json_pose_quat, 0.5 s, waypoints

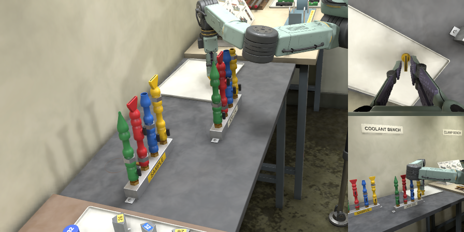R 674 -86 52, 0 0 -100, -13 99 0, 22. Base. Camera 540 1376 717, 18 -84 -50, -98 -14 -12
{"arm": {"position": [0.674, -0.086, 0.052], "rotation": [0.001, -0.067, 0.998, -0.001], "gripper": 0.022}, "base": [0.000, 0.000, 0.000]}

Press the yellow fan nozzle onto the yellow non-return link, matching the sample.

{"arm": {"position": [0.673, -0.086, 0.025], "rotation": [0.001, -0.067, 0.998, 0.000], "gripper": 0.000}}
